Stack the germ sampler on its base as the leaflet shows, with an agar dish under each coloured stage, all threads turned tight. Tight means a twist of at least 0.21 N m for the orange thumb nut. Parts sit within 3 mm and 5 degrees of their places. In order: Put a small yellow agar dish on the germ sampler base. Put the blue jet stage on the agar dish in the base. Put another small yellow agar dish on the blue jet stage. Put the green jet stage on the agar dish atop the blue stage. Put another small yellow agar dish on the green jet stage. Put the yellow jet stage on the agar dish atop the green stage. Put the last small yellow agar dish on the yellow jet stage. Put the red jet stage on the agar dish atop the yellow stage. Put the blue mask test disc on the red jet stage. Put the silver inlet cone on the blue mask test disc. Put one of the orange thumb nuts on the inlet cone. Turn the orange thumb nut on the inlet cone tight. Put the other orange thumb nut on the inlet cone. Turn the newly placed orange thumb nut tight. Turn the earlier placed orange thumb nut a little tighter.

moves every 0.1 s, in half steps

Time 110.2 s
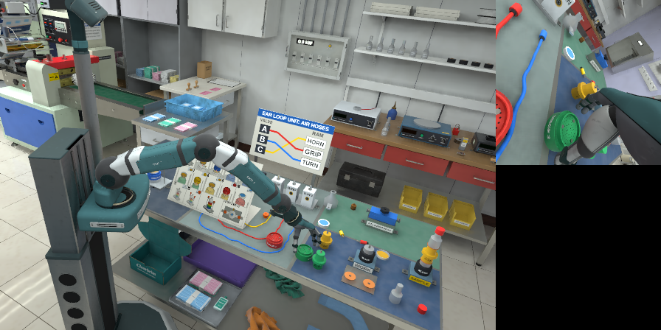C527 R574722507515594470590500543084t515497625i524596626m506596625e470619505

R499534502500500500500t500504500i500496500m500495500
R499522502t500504500i500496500m500495500
Ri500496500m500495500
Rt500501500i500496500m500495500
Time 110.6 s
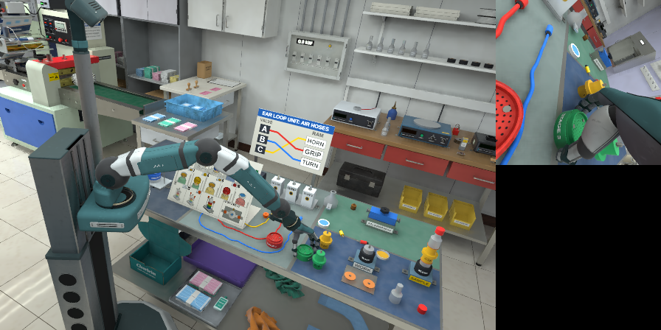C527 R574727507515594470590500543072t515502625i524590626m506589625e472622505

Rt500498500i500496500m500495500
Ri500496500m500495500
Ri500496500m500495500
Ri500496500m500500499
Rt500499500i500495500m500501500
Ri500495500
